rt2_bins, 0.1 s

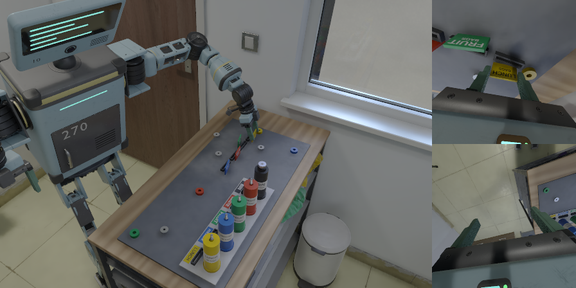R 375 -333 358, 9 1 -100, -17 99 0, 110. L 361 631 41, 29 13 -95, -39 92 0, 57. Base. Camera 1141 -373 1025, -55 54 -64, 70 72 0

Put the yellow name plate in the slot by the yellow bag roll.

0 128 128 128 128 128 128 0 128 128 128 128 128 128 139 128 128 128
